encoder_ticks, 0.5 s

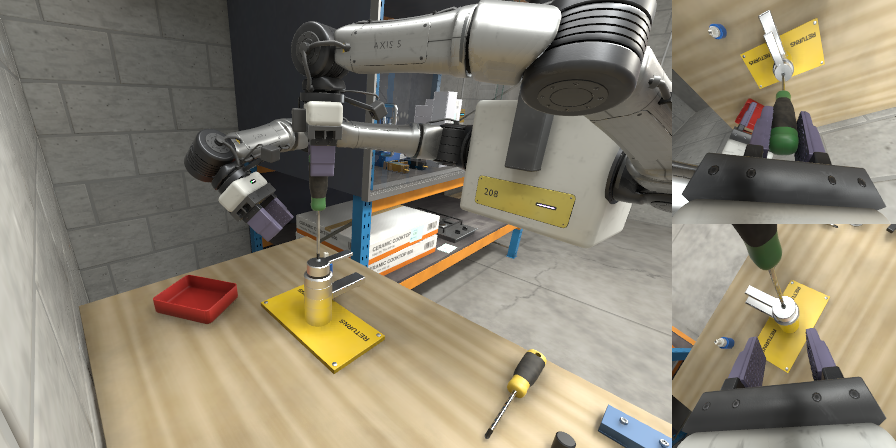R joints 97 31 -103 61 -37 98 75, 588 -184 209, -50 50 -71, 70 71 0, 52. L joints 116 -6 -100 64 118 -90 43, 528 -124 323, 2 -1 -100, 41 91 0, 28. Torso joints 323. Base. Camera 804 343 426, -52 -78 -36, -84 55 2
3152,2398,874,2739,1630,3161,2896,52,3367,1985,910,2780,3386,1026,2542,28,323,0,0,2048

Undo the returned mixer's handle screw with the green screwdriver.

3152,2399,874,2741,1631,3159,2897,52,3424,1953,806,2760,3492,1070,3254,0,323,0,0,2048
